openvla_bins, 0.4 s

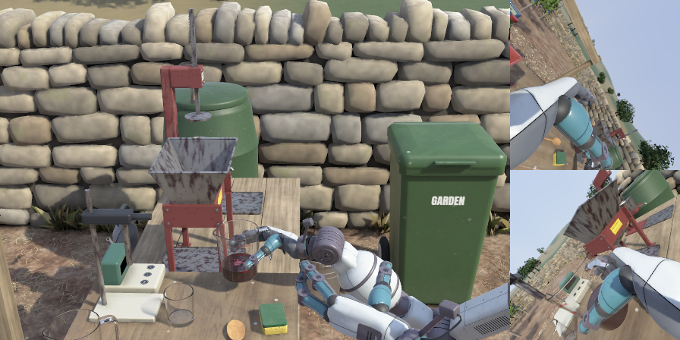R -39 238 1731, -90 39 -19, -34 -36 87, 103, tips 21 -8 153, 29 116 155, 5 116 155. L 160 178 1060, -4 -50 86, 100 -3 3, 119, tips 21 13 152, 30 -130 154, 6 -130 154. Camera 1012, -3 -92 -39

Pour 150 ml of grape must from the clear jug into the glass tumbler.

117 129 109 132 103 106 189 128 128 128 128 128 128 128 128 128 128 128 128 128 128 128 255 128 128 128 128 128 128 128 128 128
